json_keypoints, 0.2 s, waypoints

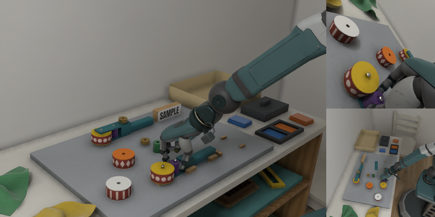R 437 227 869, 5 -8 -100, 80 60 0, 11, tips 15 29 124, 15 65 126, 6 45 63. Camera -310 691 1400, 80 -45 -40, -47 -88 4
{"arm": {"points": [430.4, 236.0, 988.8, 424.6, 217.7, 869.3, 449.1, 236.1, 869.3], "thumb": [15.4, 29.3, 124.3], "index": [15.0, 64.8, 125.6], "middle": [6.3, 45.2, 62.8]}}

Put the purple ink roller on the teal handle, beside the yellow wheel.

{"arm": {"points": [430.5, 236.4, 989.0, 410.7, 207.5, 869.6, 463.2, 246.7, 869.4], "thumb": [15.4, 0.3, 126.3], "index": [14.0, 93.8, 126.6], "middle": [6.3, 44.2, 69.8]}}
